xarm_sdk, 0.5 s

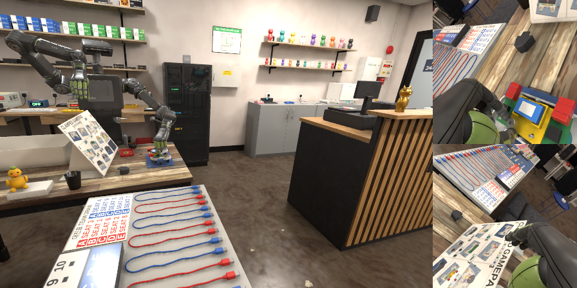R 425 -44 1106, 0 0 -100, 100 0 0, 96, tips 15 -12 123, 21 106 124, 4 106 125, -13 107 122, -28 104 102. L 600 310 805, -1 1 -100, -79 61 1, 3, tips 15 -34 124, 16 -60 125, 7 -44 69, -9 -40 61, -21 -40 55. Base. Camera 1747 138 1244, -86 40 -32, 41 91 4
right.set_servo_cartesian([424.6, -44.3, 1106.2, -179.9, 0.1, 90.0])
right.set_gripper_position(850)
right.move_thumb(15.0, -12.0, 123.1)
right.move_index(21.1, 105.6, 124.2)
right.move_middle(3.9, 106.3, 125.3)
right.move_ring(-12.5, 106.7, 121.6)
right.move_little(-28.1, 104.4, 102.2)
left.set_servo_cartesian([600.5, 310.0, 804.6, 179.4, 0.3, -127.4])
left.set_gripper_position(29)
left.move_thumb(15.5, -33.6, 124.0)
left.move_index(16.0, -60.2, 124.8)
left.move_middle(6.5, -43.6, 68.7)
left.move_ring(-9.4, -40.0, 60.6)
left.move_little(-21.2, -39.6, 54.8)
base.move(0.0, 0.0, 0.0)

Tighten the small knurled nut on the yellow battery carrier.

right.set_servo_cartesian([423.9, -44.0, 1106.5, -179.9, 0.1, 90.0])
left.set_servo_cartesian([596.6, 311.9, 804.9, 179.8, 0.1, -75.8])
left.set_gripper_position(54)
left.move_thumb(14.8, -34.7, 123.4)
left.move_index(15.1, -63.0, 124.5)
left.move_middle(6.5, -43.7, 73.5)
left.move_ring(-10.4, -40.0, 65.3)
left.move_little(-21.3, -39.0, 59.1)
base.move(-0.2, -0.1, 0.0)
